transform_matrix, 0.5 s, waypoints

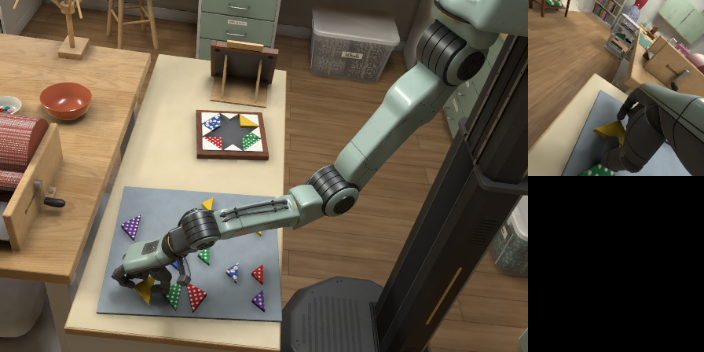R 690 282 30, 0 0 -100, 100 -9 0, 22, tips 22 27 129, 22 84 131, 8 53 80, -14 50 71. Base. Camera 514 1056 1169, -6 -73 -68, -99 -4 13
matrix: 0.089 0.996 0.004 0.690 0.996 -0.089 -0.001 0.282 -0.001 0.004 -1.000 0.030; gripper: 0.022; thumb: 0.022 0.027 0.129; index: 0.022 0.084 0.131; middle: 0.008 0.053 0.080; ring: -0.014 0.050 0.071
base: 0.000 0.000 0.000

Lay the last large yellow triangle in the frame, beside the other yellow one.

matrix: 0.158 0.987 0.001 0.670 0.987 -0.158 0.000 0.214 0.001 0.001 -1.000 0.055; gripper: 0.007; thumb: 0.022 0.030 0.128; index: 0.022 0.082 0.129
